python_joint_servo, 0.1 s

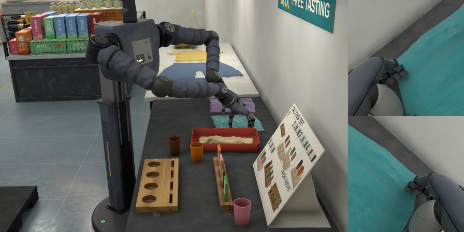R joints 63 -11 -93 57 46 -45 37, 529 227 26, -2 3 -100, 71 70 0, 79, tips 15 0 124, 21 94 126, 4 94 125, -12 94 121, -27 92 108. L joints 46 76 -90 125 15 -71 113, 396 371 25, 2 -2 -100, -78 -63 0, 79, tips 15 0 125, 21 -94 125, 4 -94 125, -13 -94 122, -27 -93 108. Torso joints 739. Base. Camera 1495 -1416 785, -61 72 -35, 77 63 -4
right.servo_j([1.095, -0.194, -1.617, 0.989, 0.798, -0.785, 0.645])
right.gripper.move(0.079)
right.move_thumb(0.015, 0.000, 0.124)
right.move_index(0.021, 0.094, 0.126)
right.move_middle(0.004, 0.094, 0.125)
right.move_ring(-0.012, 0.094, 0.121)
right.move_little(-0.027, 0.092, 0.108)
left.servo_j([0.805, 1.329, -1.567, 2.176, 0.255, -1.238, 1.974])
left.gripper.move(0.079)
left.move_thumb(0.015, 0.000, 0.125)
left.move_index(0.021, -0.094, 0.125)
left.move_middle(0.004, -0.094, 0.125)
left.move_ring(-0.013, -0.094, 0.122)
left.move_little(-0.027, -0.093, 0.108)
torso.move(0.739)
base.move(0.000, 0.000, 0.000)

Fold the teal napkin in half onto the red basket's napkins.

right.servo_j([1.096, -0.203, -1.616, 0.965, 0.829, -0.767, 0.594])
right.gripper.move(0.080)
right.move_middle(0.004, 0.095, 0.126)
right.move_little(-0.028, 0.095, 0.107)
left.servo_j([0.795, 1.323, -1.568, 2.195, 0.250, -1.263, 2.004])
left.move_index(0.021, -0.093, 0.125)
left.move_middle(0.004, -0.095, 0.125)
left.move_little(-0.028, -0.095, 0.107)
